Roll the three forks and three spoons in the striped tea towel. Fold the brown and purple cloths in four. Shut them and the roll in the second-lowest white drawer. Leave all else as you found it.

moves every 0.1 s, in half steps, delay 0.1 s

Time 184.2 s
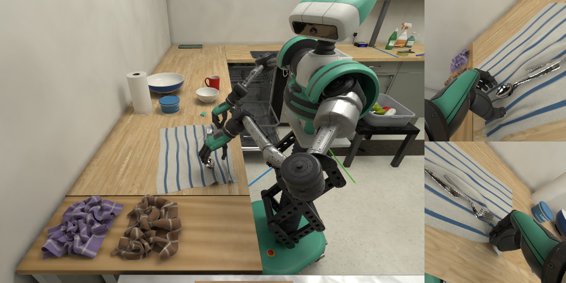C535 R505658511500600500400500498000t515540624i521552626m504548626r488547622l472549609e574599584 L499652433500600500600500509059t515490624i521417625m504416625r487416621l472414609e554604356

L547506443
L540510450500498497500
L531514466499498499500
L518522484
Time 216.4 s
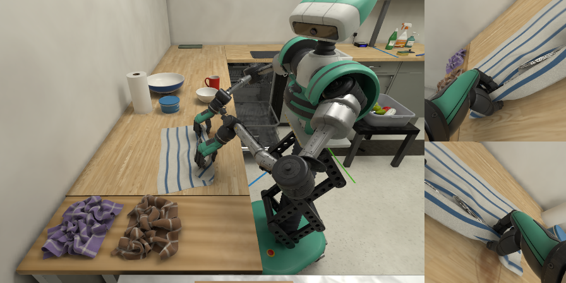C535 R483660494497600500401497487015t516526626i521559627m504553625r487548622l472551609e556609569 L490661438497600500599503513020t515474624i521442625m504436626r488442621l472443609e551611363

hold
hold
hold
hold
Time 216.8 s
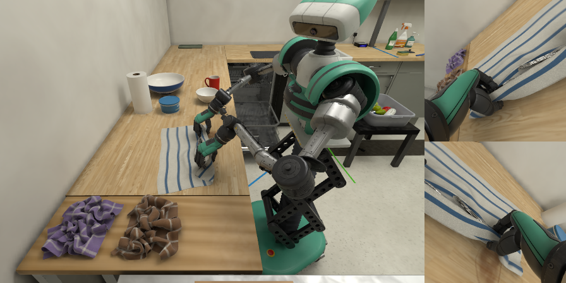C535 R483660494497600500401497487015t516526626i521559627m504553625r487548622l472551609e556609569 L490661438497600500599503512020t515474624i521443624m503436626r488442621l473444609e551611362

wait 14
R500502500501500496500 L497500500500500494500
R499500499501500490500 L497500500501500490500
R497500500502500483500 L494498500502500483500
R496498499503500479500 L494498500503500479500t500490498m501507498
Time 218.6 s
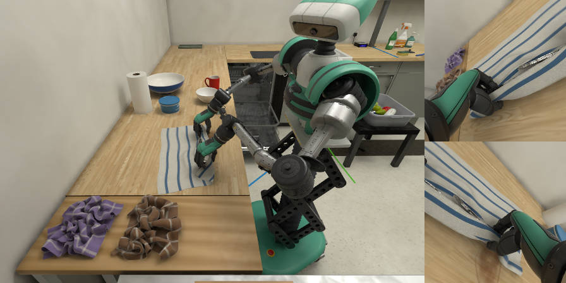C535 R483660494500600500401500487015t516526626i521559627m504553625r487548622l472551609e555609568 L490661438500600500599500512019t515473624i521443624m503436626r488442621l473444609e550611363

R496498499503500479500 L494496500503500479500
R496498499503500479500 L496496499502500477500t500491498i500501500
R497496500503500476500 L496496499503500476500t500493499r500499500
R497496500503500476500 L494496500503500476500t500492499
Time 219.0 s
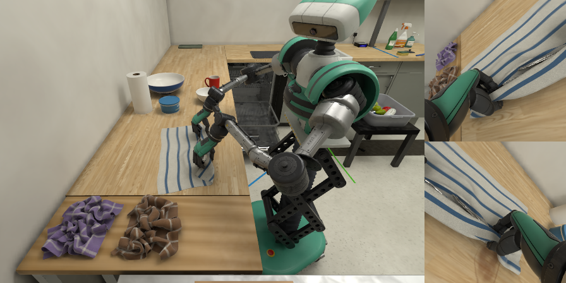C535 R482660494516599502402516488014t516527625i521559627m504553625r487548622l472550609e550608564 L489661438516599502598484512019t515473624i521443624m504436627r488442621l473444609e548610365

R496496499503500479500e475488480 L494496500503500479500l500501500
R496496499503500479500 L494496500503500479500t500493499
R497496500502500477500 L496496499502500477500
R497498500503500476500 L496496499503500476500l500501500
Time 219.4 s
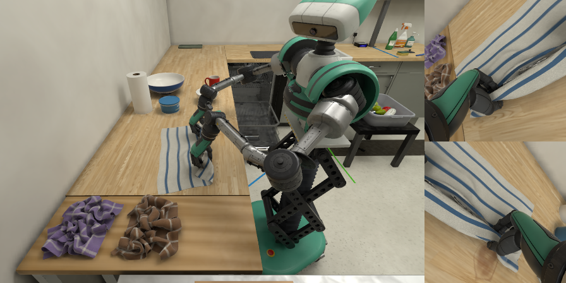C535 R482659494532595504406532488014t516527625i521559627m504553625r487549623l472550609e545606560 L489660438532595504594468511017t515472625i521443625m504437627r488441621l473444609e545609368

R496496499505500477500 L494496500505500477500i500502500m500503499
R496496499503500479500 L494496500503500479500l500501500
R497498500503500479500 L494496500502500477500
R497498500503500479500 L496496499502500477500t501496499m500504499l500501500
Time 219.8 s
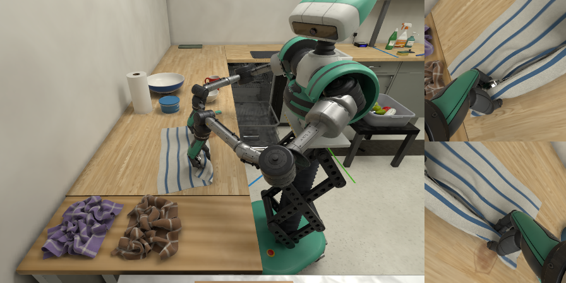C535 R482659494548588506413548489014t516527625i521559627m504553625r487549623l472550609e541605554 L488660438548588506587452510013t515470624i521443625m504440626r488441621l473445609e542608371

R496498499503500479500 L496498499502500477500
R496498499503500479500 L496498499503500479500l500501500
R496498499505500477500 L494496500503498479500t500497499r500499500
R496498499505500477500 L494496500503498479500i500501500m500503499
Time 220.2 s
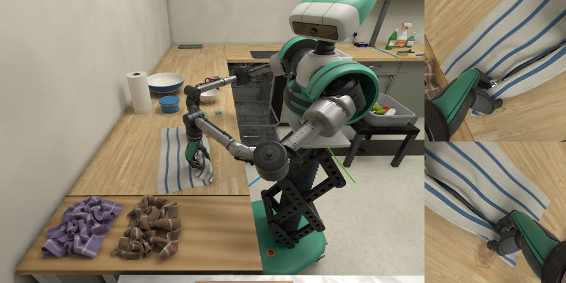C535 R482658494561579508422561490014t516527625i521559627m504553625r487549623l472550609e536604547 L488659438562578507578438509013t515470624i521443625m504441626r488441621l473446609e538608376

R494498500502500477500 L496498499502500477500t500498500
R494498500502500477500 L496500499502500477500
R494500500503500479500 L496498502503500479500r500499500
R496500499503498479500 L496498499503500479500m500503499l500501500
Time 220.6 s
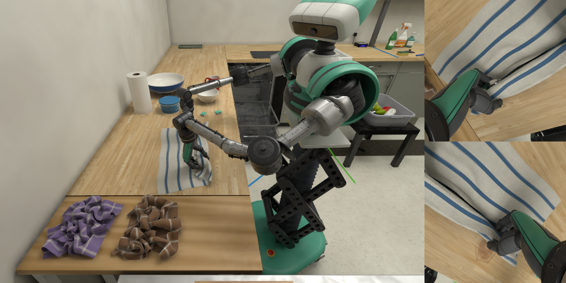C535 R481658494574567509433574492014t516527625i521559627m504553625r487549623l472550609e532602539 L487658438574567509566426509013t515470625i521443625m504441626r488440621l472447609e535607382

R496500499503498481500 L497498497502500483500
R497498500504500487500 L497498500501500487500
R500498500 L500500500501500493500r500499500
hold
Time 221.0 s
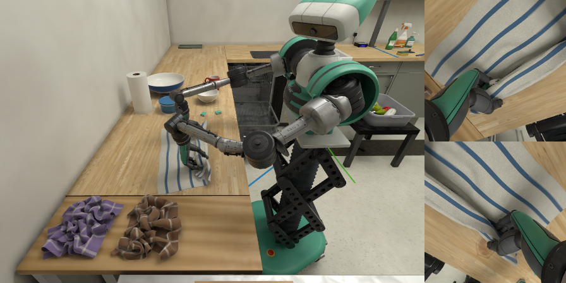C535 R481658493582556510444583493014t516527625i521559627m504553625r487549623l472550609e529600529 L487658438582557510556418507013t515470625i521443625m504442626r488439621l472447609e532606388

hold
L501498501
Lr500499500
hold
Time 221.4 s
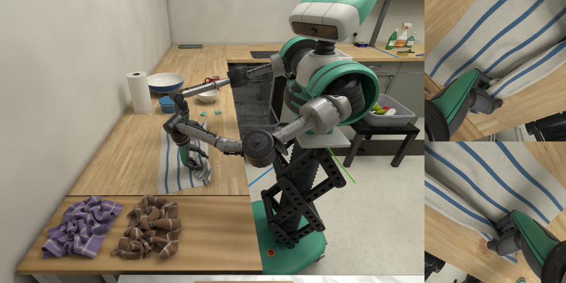C535 R481658493582556511444583494014t516527625i521559627m504553625r487549623l472550609e529600529 L487658438582556511555417507013t515470625i521443625m504442626r488438621l472448609e532606388

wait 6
R496496499t499506499i500495499r501500499l500501500 L496498499m500502499r500499500l500499500
R490492499499500501500t499503499i500500499m500506501r500505500l499507501 L490496499500500503500t500500499i500496500m500498499r500497500l499493501
R483490498497500506500t499499499i500507499m500513501r499514500l499514501 L483496498499500507500t500504499i500490500m500492499r500494500l498487501
R479492497498500511500t499497499i500511499m500513500r500518499l500520500 L479496497498500514500t500506500i500488500m500491500r500494500l500486500
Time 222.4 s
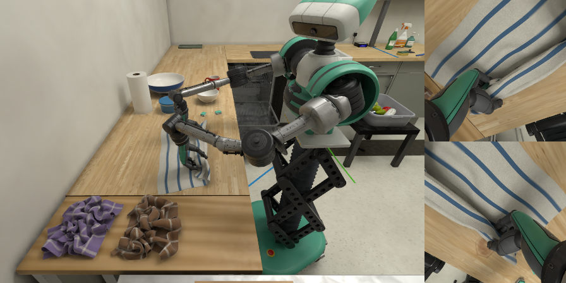C535 R479657493582557510444582493015t515528625i521560627m504556625r487552622l472554609e529599528 L485657438582557511556418507014t515470624i521441625m504441625r487436621l472444610e532606389

R477494495495500520500t500496500i500510499m500510500l501514499 L476496497497500521500i500490500m500491500e499488486
R476496497497500527500t500497500i500505499r501508499 L476496497497500527500l501493499
R480498498497500530500i500501499l500503500 L479496497497500530500t500501500i499497500l501495500
R483500498496500531500i500499500 L484500496496500531500i499500500
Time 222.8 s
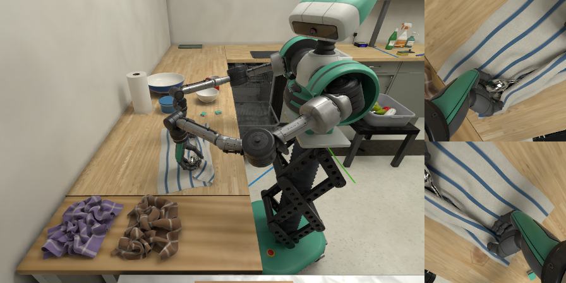C535 R474656492572569509432573492030t515525625i521570625m504568626r487569621l473570609e529599531 L480657437572569509569428509031t515476625i521429626m504430625r487431621l472431609e532604386

R486502498496500531500r500501500 L484500496496500531500i500502500
R486504498496500531500 L486502498496500531500
R486504498496500531500e516506545 L487502499496500531500
R486504498494500530500 L486504498496500531500m500501500
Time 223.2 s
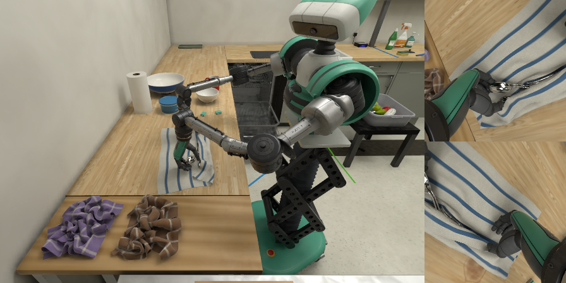C535 R470657492554584507417555490030t515524625i521569626m504569626r487570621l472572609e532601540 L476658437554584506583446510031t515476624i521430626m504430625r487431621l473428610e535605380

R483502498494500527500 L481502497497500527500
R479500497497500524500 L477500498497500524500
R477500495497500521500 L477500495497500521500
R479500497497500519500 L481500497498500520500
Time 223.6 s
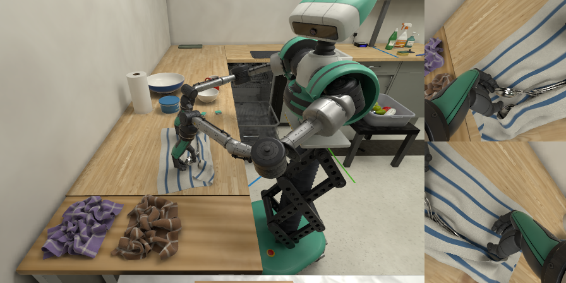C535 R465658491537593505408538488030t515524625i521569626m504569626r487570621l472572609e535602546 L471659436537593504592463511030t515476624i521431626m504431625r487430621l473428610e537606376

R489496498497500519500 L489496498498498520500
R499492499498500520500 L497492500497500519500
R504488501498500520500 L503486500497500519500
R504480501497500519500 L506480500498500520500
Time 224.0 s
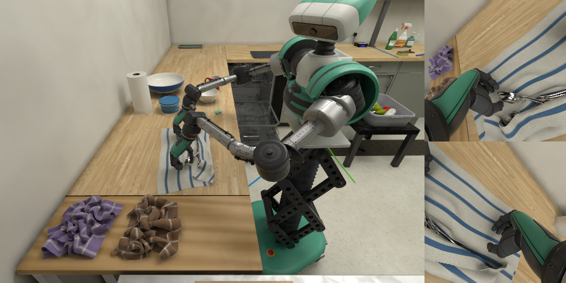C535 R462657491524597503404524488030t515524625i521569626m504569626r487570621l472572609e537603550 L468658436524597502596476512030t515476624i521431626m504431625r487430621l473428610e539606374

R504474501497500519500 L506474500499500518500e509490478
R506470500497500519500 L504470501498500517500
R503464500497500519500 L503464500497500519500
R501462501498500517500 L504462501497500519500
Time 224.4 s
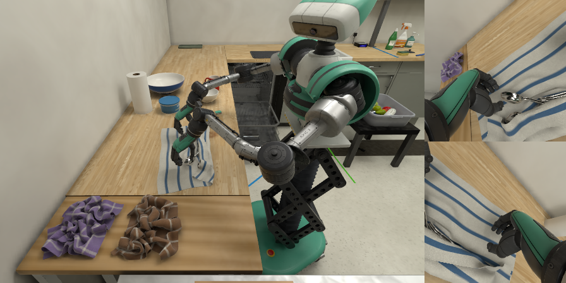C535 R463652491510599501401510487030t515524625i521569626m504569626r487570621l472572609e540603555 L469653436510599501599490512030t515476624i521431626m504431625r487430621l473428610e541605370

R503466500499500516500 L503466500499500516500
R503474500498500511500 L501474501499500510500
R501486501 L500486500499500504500
R500494500 L500494500
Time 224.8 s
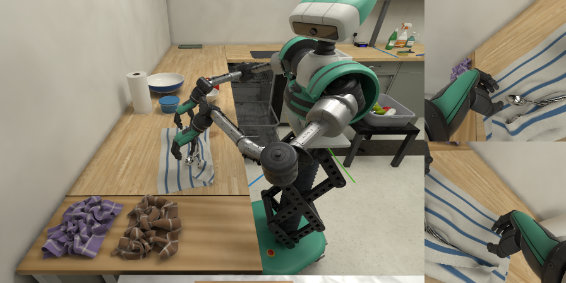C535 R463645491500600500401500487030t515524625i521569626m504569626r487570621l472572609e542603559 L469646436500600500599500512030t515476624i521431626m504431625r487430621l473428610e542603367

hold
hold
R501500501t500501500i500499500r500499500l500499500 L504500498500506500500t500503500i500498500m500497500r500497500l500498500
R503500503501498499500 L507500498500516500500t500507500i500493500m500493500r500493500l500493500
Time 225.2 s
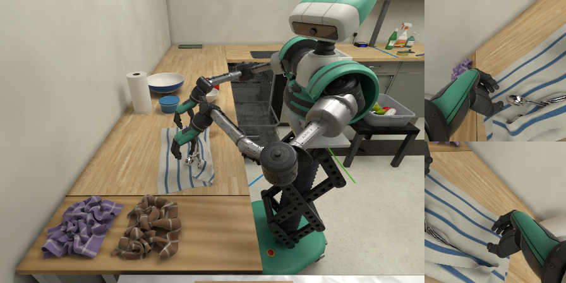C535 R463645491501600499401500487030t515524625i521569626m504569626r487570621l472572609e543602559 L469646436500600500599500512030t515476624i521431626m504431625r487430621l473428610e542603367

R507500504501496499500 L511500500500526500500m500493500
R509498505503496497500 L514498499501532501500
R509500505501496496500 L515498498501534501500
R509500505501496496500 L515500498500536500500
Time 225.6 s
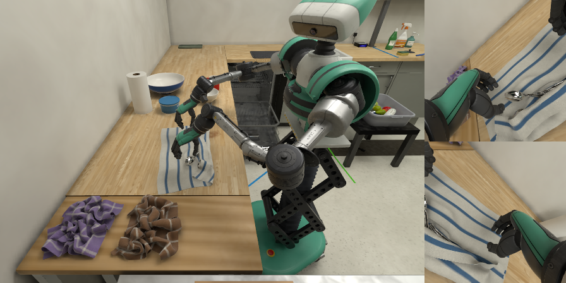C535 R464645492502600501401502485029t515525625i521568626m504569626r487569621l472571609e543602560 L471646435500600500600500493044t515482624i521424626m504424625r487424621l473421610e544602363

R510500507500496497500 L514500499500536500500
R510498507500496497500 L514500499500536500500e516484477
R510500507501494496500 L517500499501536499500e515482478
R510500507501494496500 L517500499501536499500
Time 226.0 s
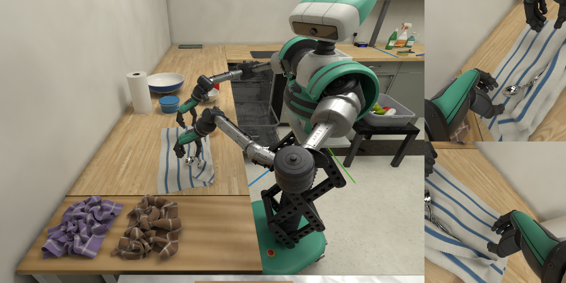C535 R466645493504600501402505482029t515525625i521568626m504569626r487569621l472571609e544602562 L474646435500600500594500467044t515482624i521424626m504424625r487424621l473421610e548600358

R510500507501496496500 L515500498500536500500
R510500504501496496500 L514500499500536500500
R512500505501496496500 L514500499500536500500
R512500505500496497500 L514502499501536499500
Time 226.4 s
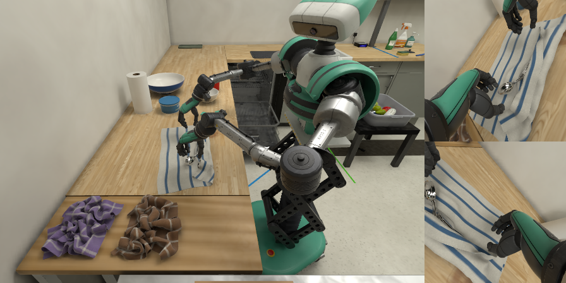C535 R468645494507600502403508478029t515525625i521568626m504569626r487569621l472571609e545601563 L477646435500600500583500444044t515483624i521424626m504424625r487424621l473421610e551598355

R512500505500496497500 L514502499501536499500
R512500505501494496500 L514502499500534500500
R512502505 L515502498500534500500
R512500505501496496500 L515502498500536500500
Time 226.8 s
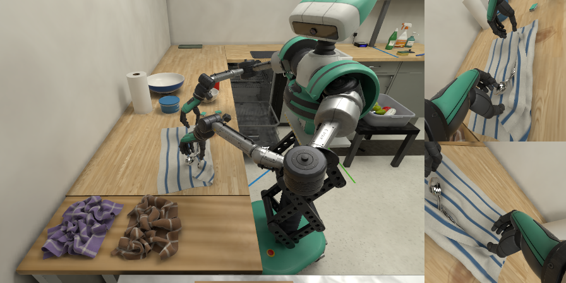C535 R471645495510599503404510475029t515525625i521568626m504569626r487569621l472571609e546601564 L480647435500600500566500425044t515483624i521424626m504424625r487424621l473421610e552597353

R512502505501496496500 L514502499501536499500
R512500505501494496500 L514502499501536499500
R513502504e503492508 L516502501500536500500
R513502504500496497500 L516504501500536500500
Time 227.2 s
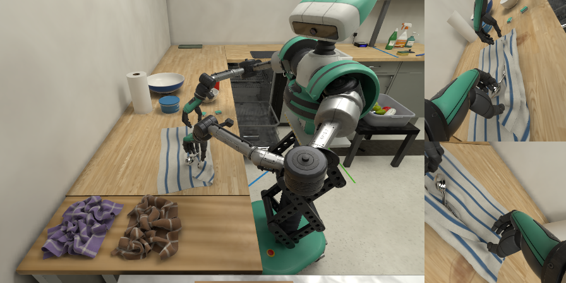C535 R473646497512599504405513472029t515525625i521568626m504569626r487569621l472571609e547600565 L483647435500600501544500410044t515483624i521424626m504424625r487424621l473421610e552597353

R514506505501496496500 L516508501500536500500
R516510506501494496500 L517514499500536500500
R514516505501494496500 L516520501500536500500e491504510
R510520504501496496500 L511526500500532500500
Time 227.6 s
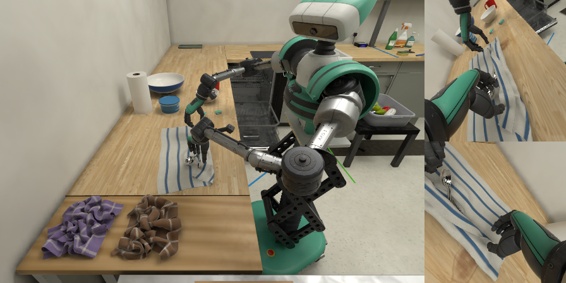C535 R476647498515599505406515469029t515525625i521568626m504569626r487569621l472571609e548600567 L487650435500600500519500402044t515483624i521424626m504424625r487424621l473421610e551598355

R506524503 L506528500499520499500
R503526500 L503530500
R501522499 L500526500500500500500
R500516500 L500520500
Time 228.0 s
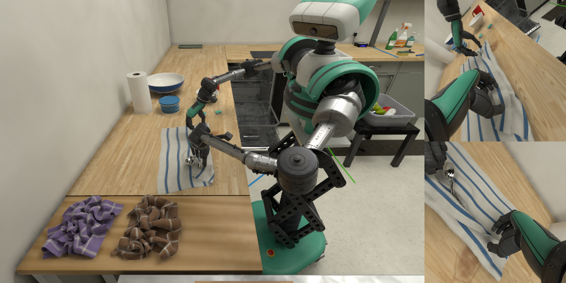C535 R478653498516598506407517468029t515525625i521568626m504569626r487569621l472571609e549601567 L488656435501600500507500400044t515483624i521424626m504424625r487424621l473421610e550600357

L500512500
hold
hold
hold
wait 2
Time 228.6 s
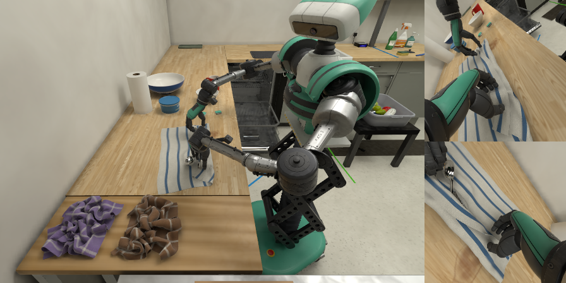C535 R478654498516599506407517468029t515525625i521568626m504569626r487569621l472571609e549602567 L488658435500600500507500400044t515483624i521424626m504424625r487424621l473421610e550601357

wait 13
Rt500502500i500497500m500498500r500499500l500498500 Lt500497500i500502500m500502500r500501500
Rt500505500i500494500m500494500r500495500l500495500 Lt500494500i500506500m500505500r500505500l500503499
R501500499t500505500i500494500l500495500 Lt500494500m500505500
Rt500505500i500494500m500494500r500495500l500494500 Lt500495500i500506500m500505500r500505500l500503500
Rt500505500i500494500m500494500r500495500l500494500 Lt500496500i500506500m500505500r500505500l500506500
R500500500t500505500i500494500m500494500r500495500l500494500 Lt500496500i500506500m500505500
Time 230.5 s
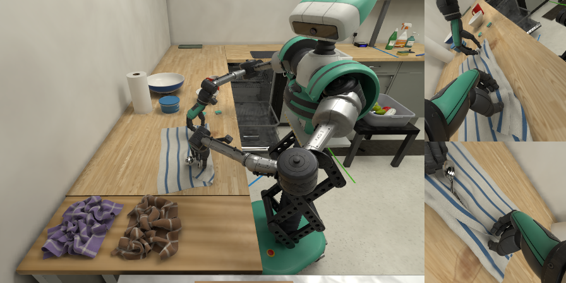C535 R478654498516599506407517468017t515530625i521562626m504563626r487564621l472565609e549602567 L488658435500600500507500400032t515477624i521430626m504429625r487429621l473424609e550601357

Rt500505500i500494500m500494500r500495500l500494500 Lt500496500i500506500m500505500r500504500l500505500
Rt500505500i500494500m500494500r500495500l500494500 Lt500496500i500506500m500505500r500504500l500505500
Rt500505500i500494500m500494500r500495500l500494500 Lt500496500i500506500m500505500r500504500l500505500
Rt500505500i500493499m500494500r500495500l500494500 Lt500496500i500506500m500505500r500504500l500505500
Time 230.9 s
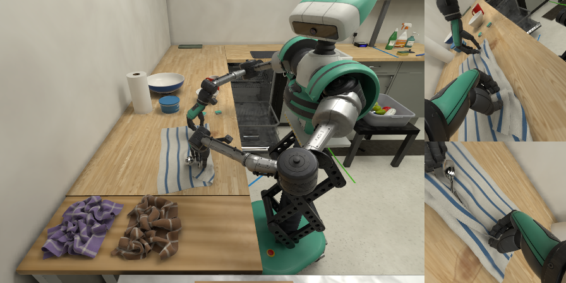C535 R478654498516599506407517468004t515536625i521555626m504555626r487558622l472558609e549602567 L488658435500600500507500400021t515472624i521437626m504435625r487434621l472431609e550601357

Rt500505500i500493498m500494499r500495500l500494500 Lt500496500i500506500m500505500r500504500l500505500
Rt500507499m500495499r500495500l500495500 Lt500495500i500506500m500505500r500504500l500505500
Rt500508499r500495500 Lt500495500i500507500m500505500r500505500l500505500
Rt501510497i499494498r500495500 Lt500495500i500507499m500506500r500505500l500505500
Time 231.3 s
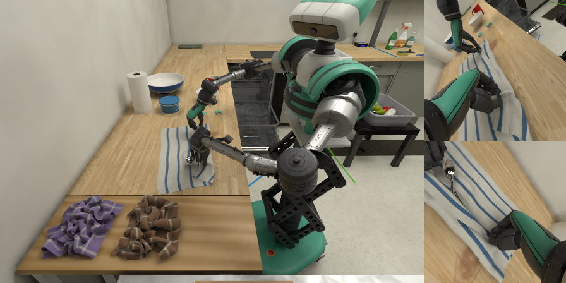C535 R478654498516599506407517468000t515538626i522551626m503549626r487552622l472551610e549602567 L488658435500600500507500400010t515467625i521444626m504441626r487439621l472438609e550601357

Rt501516494i498490496m501496497 Lt499495500i500508498m500506500r500505500l500505500
Rt502522491i498487495m501494497 Lt499494500m500506500r500505500l500505500
Lt500493499m500506499r500505500l500505500
Lt500492499m500506499r500505500l500505500
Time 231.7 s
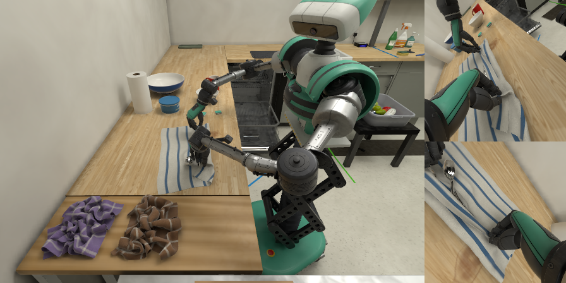C535 R478654498516599506407517468000t515540625i522551626m504548625r487547622l472549610e549602567 L488658435500600500507500400002t515465625i522449626m504448626r487445621l472444609e550601357

Lt501489497i499506498m500503499r500507500l501506500
Lt502482494i498510496m501505497
Lt503476491i498513494m501506496
R501500501 Ll500501500
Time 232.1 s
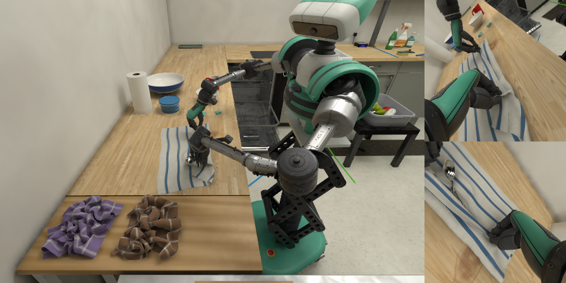C535 R478654498516599506407517468000t515540625i523549625m503547625r487547622l472549610e549602567 L488658435500600500507500400000t514463626i522449626m504449626r487452622l472450609e550601357

R501502501
hold
hold
R500500500
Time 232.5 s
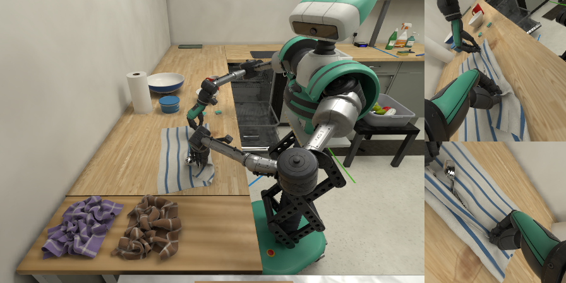C535 R478655498516599506407517468000t515540625i523549625m503547625r487547622l472549610e549602567 L488658435500600500507500400000t515462625i523448626m504449626r487453622l472451609e550601357

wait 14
R500492500 L500492500
R497486500 L499482499
R494478500 L494474497
R492474500 L491470498
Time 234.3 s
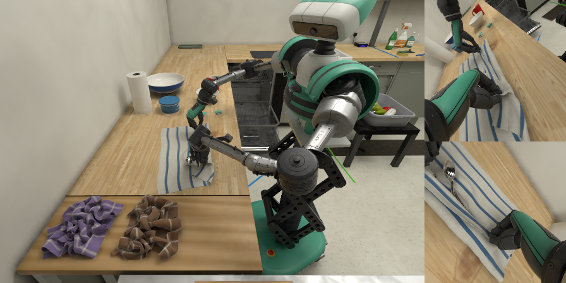C535 R477653498516599506407517468000t515540625i523549625m503547625r487547622l472549610e549601567 L488656435500600500507500400000t515462625i523448626m504449626r487453622l472451609e550600357

R487474502 L489472498
R486478501 L486476498
R482484499500502503500 L483482498
R476486500499506504500 L480486498
